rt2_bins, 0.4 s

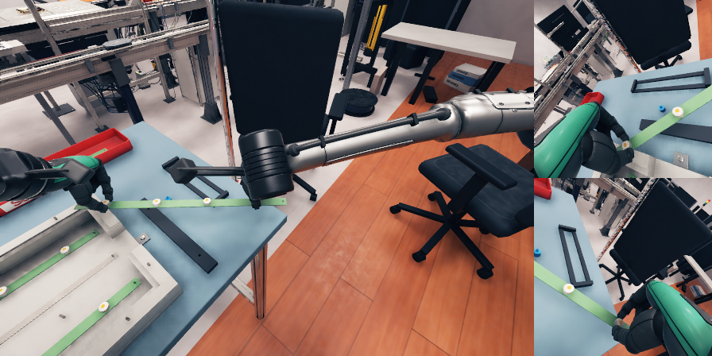R 433 -24 75, 3 -1 -100, 100 -7 3, 3, tips 15 33 124, 16 58 125, 6 44 64, -10 42 57, -22 41 52. L 454 273 76, 4 -1 -100, -100 6 -4, 3, tips 15 -33 124, 16 -58 126, 7 -45 64, -10 -42 57, -22 -41 52. Base. Head -6 40. Camera 131 -9 445, 69 -8 -72, -10 -99 1

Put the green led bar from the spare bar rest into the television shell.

0 126 127 128 129 128 139 254 128 128 128 128 128 128 128 128 128 128 128 128 128 128 128 114 128 128 128 128 138 255 128 128 128 128 128 128 128 128 128 128 128 128 128 128 128 128 128 128 128 128
